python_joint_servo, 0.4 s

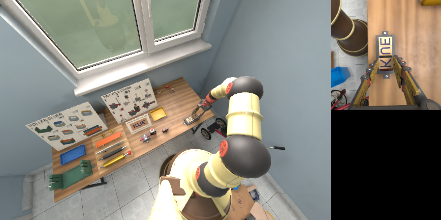R joints 12 18 59 71 18 46 29, 522 -38 72, -18 27 -95, 82 57 1, 43. Torso joints 265. Base. Camera 44 197 989, 48 5 -88, 11 -99 0
arm.servo_j([0.208, 0.319, 1.027, 1.247, 0.322, 0.808, 0.498])
arm.gripper.move(0.043)
torso.move(0.265)
base.move(0.000, 0.000, 0.000)

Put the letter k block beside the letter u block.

arm.servo_j([0.207, 0.328, 1.032, 1.244, 0.329, 0.797, 0.501])
arm.gripper.move(0.033)
